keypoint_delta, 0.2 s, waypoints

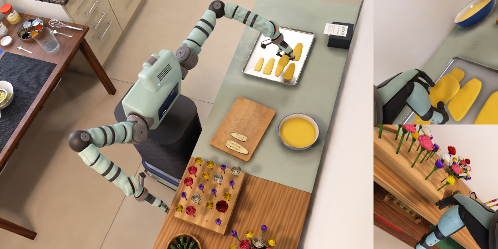R -424 1614 501, -4 100 3, 85 5 -52, 81, tips 13 -10 103, 18 89 104, 3 90 105. L 246 1600 1260, 0 100 0, -85 0 52, 25, tips 13 -14 91, 14 -66 92, 5 -38 54. Base. Camera 1672, -16 86 49, 98 18 0

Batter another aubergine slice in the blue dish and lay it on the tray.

R500500500500500500500500500 L507504555512500490488500509t500496499i500504499m500500500 B500500500
